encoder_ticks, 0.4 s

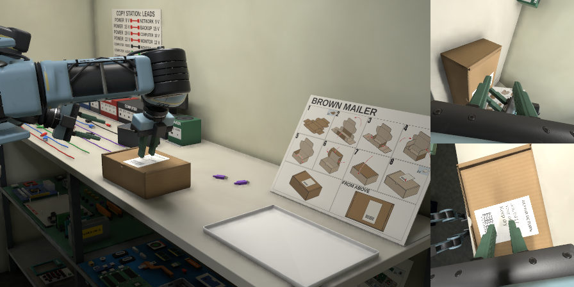R joints 112 20 -106 82 -73 58 -31, 536 -22 103, 1 35 -94, 100 -4 -1, 24. L joints 73 54 -82 138 -6 -63 -5, 470 131 150, 87 -35 -35, 37 -1 93, 40. Torso joints 467. Base. Camera -239 -1134 495, 66 70 -26, 73 -68 1
3328,2279,840,2986,1215,2710,1693,24,2879,2662,1113,3618,1977,1331,1997,40,467,0,0,2048

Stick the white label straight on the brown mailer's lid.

3315,2279,831,2996,1198,2692,1705,24,2909,2755,1133,3621,2056,1413,1989,40,467,0,0,2048
